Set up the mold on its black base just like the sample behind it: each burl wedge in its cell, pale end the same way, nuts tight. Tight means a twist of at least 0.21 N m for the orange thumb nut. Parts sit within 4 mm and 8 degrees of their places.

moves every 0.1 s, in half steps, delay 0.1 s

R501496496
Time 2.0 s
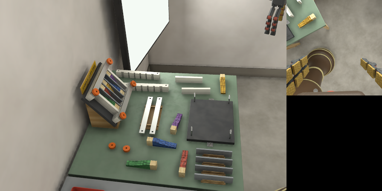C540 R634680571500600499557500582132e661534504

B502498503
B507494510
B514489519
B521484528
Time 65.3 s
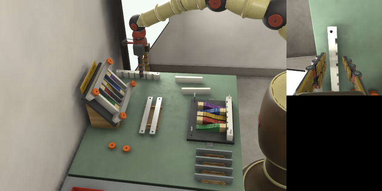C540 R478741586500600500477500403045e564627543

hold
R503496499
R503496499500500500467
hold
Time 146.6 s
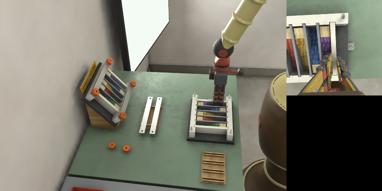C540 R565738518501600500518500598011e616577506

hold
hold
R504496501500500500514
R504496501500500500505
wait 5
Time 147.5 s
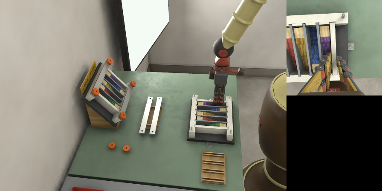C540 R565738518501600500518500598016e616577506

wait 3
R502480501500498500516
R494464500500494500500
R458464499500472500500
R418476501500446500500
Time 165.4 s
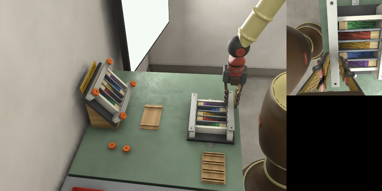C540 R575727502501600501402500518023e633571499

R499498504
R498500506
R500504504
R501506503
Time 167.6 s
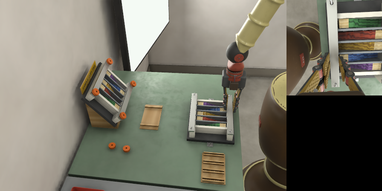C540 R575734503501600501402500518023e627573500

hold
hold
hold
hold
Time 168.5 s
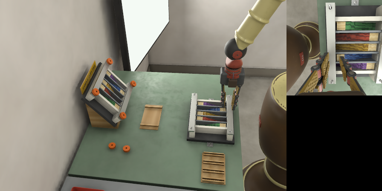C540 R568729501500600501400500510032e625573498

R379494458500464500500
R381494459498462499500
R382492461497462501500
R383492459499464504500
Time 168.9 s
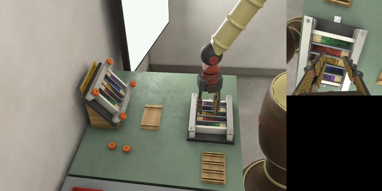C540 R543728492502600501401502484049e608578495

R381492454499464504500
R379494453499462502500
R378496455499462502500
R378498460499462502500
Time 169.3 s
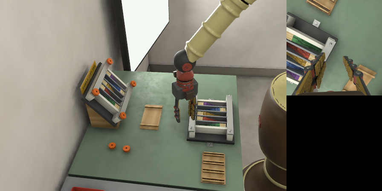C540 R517727481501600502409502458049e591587490

R380496462497462503500
R378496466497462503500
R375496467499464504500
R378500466499464504500
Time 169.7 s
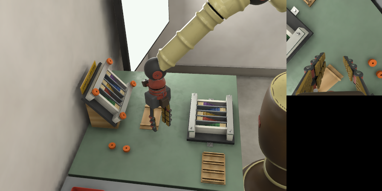C540 R491727473501600501424501435049e575599486

R383504464499464504500
R395516466499466502500
R411526470499470502500
R443532480499478504500
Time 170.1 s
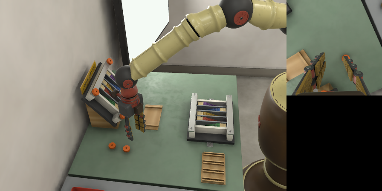C540 R467730465501600501443502418049e560618481

R476526491499488504500
R496510499
hold
hold
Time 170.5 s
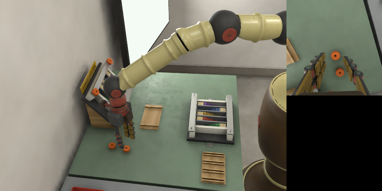C540 R461735463500600501450501413049e557622480

hold
hold
R503498503
hold
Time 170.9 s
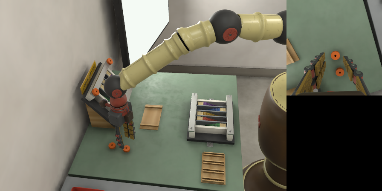C540 R461735463500600501450501414049e557622480

hold
hold
R501512498
R500528494
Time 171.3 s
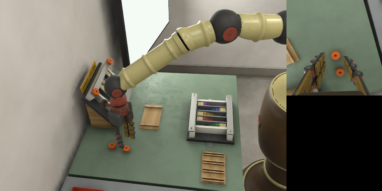C540 R461735463500600501450500414049e557623480

R500540494
R499538497
R502530501
R504518501
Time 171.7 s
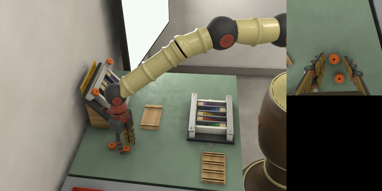C540 R461744462500600501450501414049e555628480

R504506501
hold
hold
R504496501499500502469
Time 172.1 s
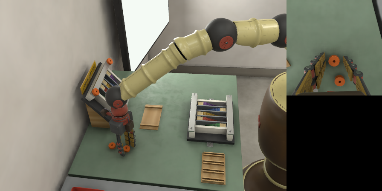C540 R461746462500600501450501414049e555629479

hold
hold
R502496501
hold
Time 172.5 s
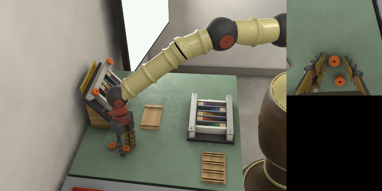C540 R461746462499600500450500414047e555629480

hold
hold
hold
hold
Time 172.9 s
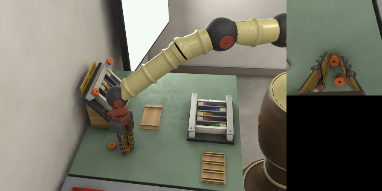C540 R461746462499600500450500414028e555629480

hold
hold
hold
hold
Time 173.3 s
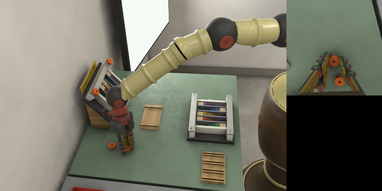C540 R461746462499600500450500414027e555629480

hold
hold
hold
R502492501
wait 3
R504476501500498500500
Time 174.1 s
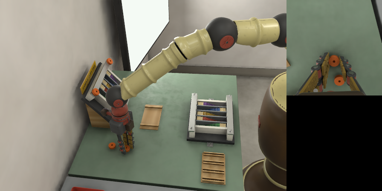C540 R461745461499600500450500414027e555628479

R507452503500496500500
R516418504500492500500
R534402507500488500500
R568408507500486500500
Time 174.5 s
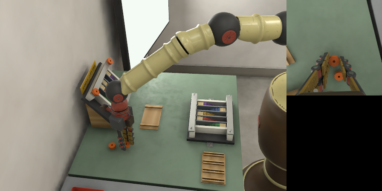C540 R462737462499600501452500412027e558622480

R601430505501484498500
R623462504501484498500
R630484507501484496500
R633496510501484496500
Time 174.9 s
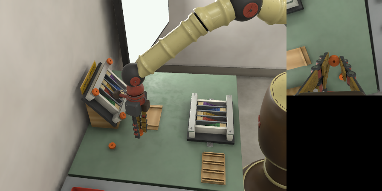C540 R484722463498600501464500407027e577597482

R631496512499482497500
R633496510499482497500
R636498507501484498500
R635498507501484496500
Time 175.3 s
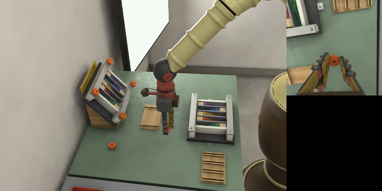C540 R511722465498600500475500403027e595585484

R632496508501484496500
R632496508499484497500
R636498507499484497500
R636500507501482498500
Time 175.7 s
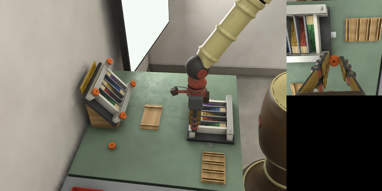C540 R539722466498600500487500401027e613576486

R628502506501484498500
R606506504499486497500
R579510507499490497500
R549512506
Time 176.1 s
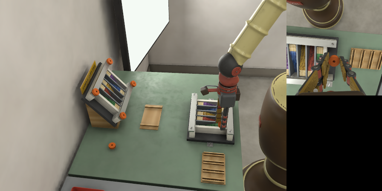C540 R563724467498600500498500400027e627572489

R528510504501498498500
R514506503501498498500
R507500503
hold
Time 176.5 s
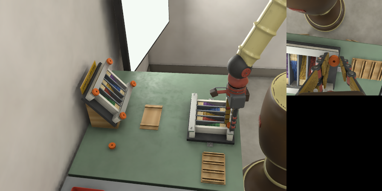C540 R568726468499600501500501400027e628572489

R504496501
hold
R501498498
R500500496
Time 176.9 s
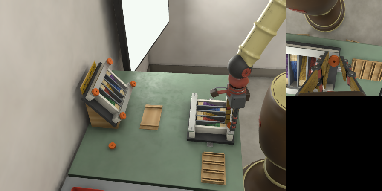C540 R569726468499600501500501400027e628572489

R499504497
R502508501
R503510503
R504508501
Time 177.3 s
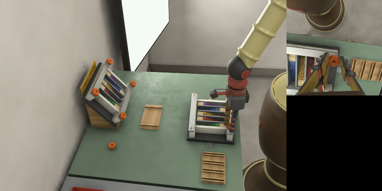C540 R568728467500600501500501400027e626573488

R502506501
R502496501
hold
hold
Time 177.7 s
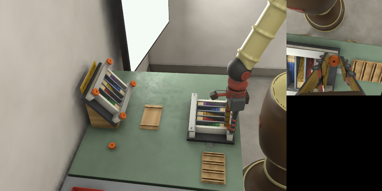C540 R569728467499600501500501400027e626573488

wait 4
R502500501
R502502501
R502504501
hold
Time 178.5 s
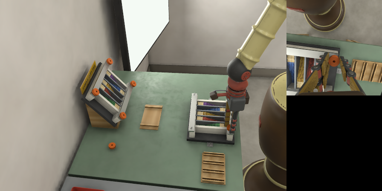C540 R568729467499600501500501400027e625573488

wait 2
R503502503
R504502501
R504502500
hold
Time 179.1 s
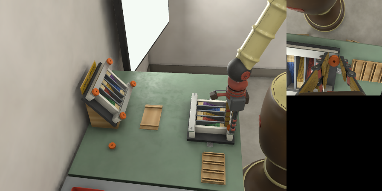C540 R568729467499600501500501400027e625573488

R502502501
hold
hold
R501504503
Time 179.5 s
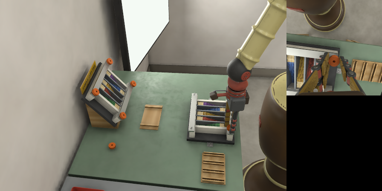C540 R568729467500600501500501400027e625573488

R500504504
R500502504
R502502507
R504502506
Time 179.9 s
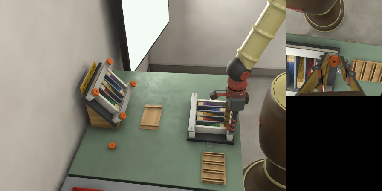C540 R568729467500600500500500400027e625573488

R507502505
R509502504
R510504502
R511504500
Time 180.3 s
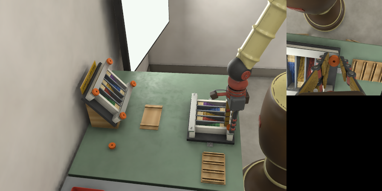C540 R569729468499600500500500400027e626573488

R510504497
R508504497
R502500501
hold
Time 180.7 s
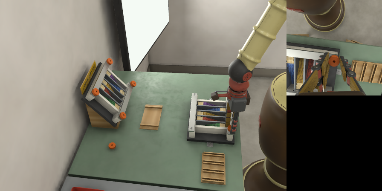C540 R569729467499600501500501400027e626573488

R503500503
R503502503
R501504503
R501504503
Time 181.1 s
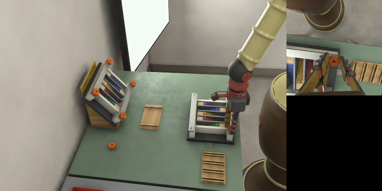C540 R569730467499600500500500400027e625574488

R503504503
R503502503
R504504501
R504506501499500502500
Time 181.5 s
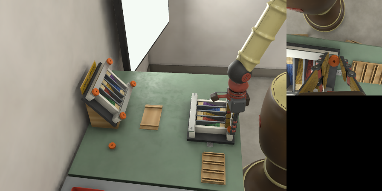C540 R569731467499600500500500400027e624574487

hold
R502504501498500499500
hold
hold
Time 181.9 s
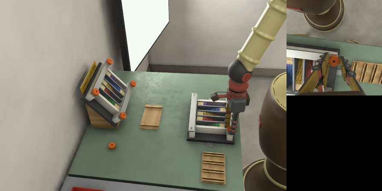C540 R569731467499600500500500400027e624574487

R502496501500500500500
hold
hold
hold
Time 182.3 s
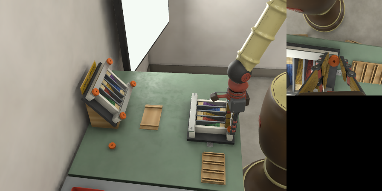C540 R569731467499600500500500400027e624574487

hold
R502498501500548500505
R500498500500596500500
R500498500500618500500
R500498500500620500500
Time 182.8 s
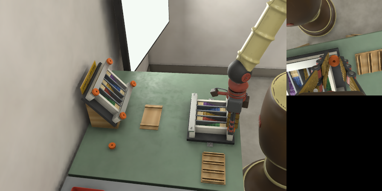C540 R569731467500600500448500415027e624574487

R500498500498620499500
R500498500498620499500
R502498501498620499500
R502498501500620500500
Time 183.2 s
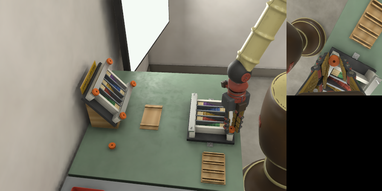C540 R568731468500600500401500485027e624574487

R502498501498620499500
R503496503498620499500
R503496503498620499500
R502496501499620497500
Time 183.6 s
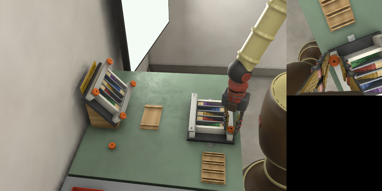C540 R568731468500600500425500566027e624574487

R502496501499620497500
R504498501498620499500
R504498501498620499500
R504498501498620499500
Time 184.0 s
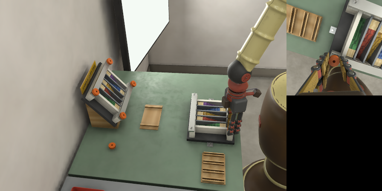C540 R569731469500600500503500600027e624574487

R506498502498620499500
R506498502498622499500
R504498501498622499500
R504498501498620499500
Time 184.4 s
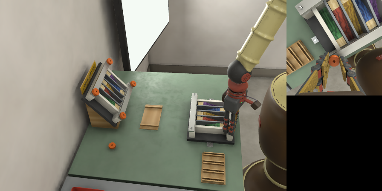C540 R569731468500600499572500570027e624573487

R504500500498620499500
R504500500498620499500
R504500500500620500500
R504498500500620500500
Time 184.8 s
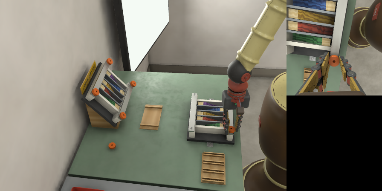C540 R570731468499600499599500490027e623573487

R503498499498620499500
R503498499498614499514
R503498499500580500509
R503498499500544500500
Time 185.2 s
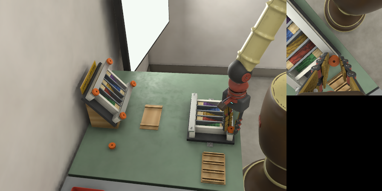C540 R569731467499600500556501417027e623573487

R503498499498518499500
hold
hold
hold
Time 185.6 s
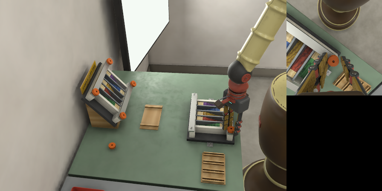C540 R570731467499600499550500413037e623573487

hold
hold
R501498503500450500500
R501498503500400500500
R501496503501378503500
